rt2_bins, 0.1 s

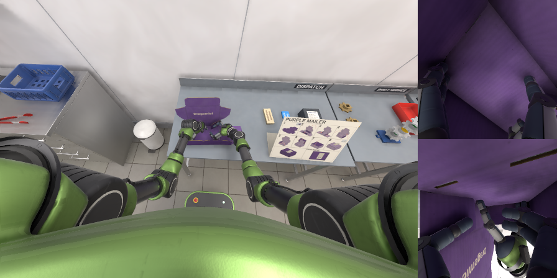R 598 16 44, 20 85 -49, -97 23 0, 45, tips 0 -32 129, 12 30 131, -12 30 131. L 571 110 16, 7 9 -99, 70 -71 -1, 126, tips 0 76 145, 12 -75 146, -12 -75 146. Base. Camera 94 3 916, 44 3 -90, 7 -100 0

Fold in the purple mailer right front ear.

0 126 123 127 124 123 140 164 128 128 128 128 128 128 128 128 128 128 128 128 128 128 128 0 128 128 128 128 128 128 128 128 128 128 128 128
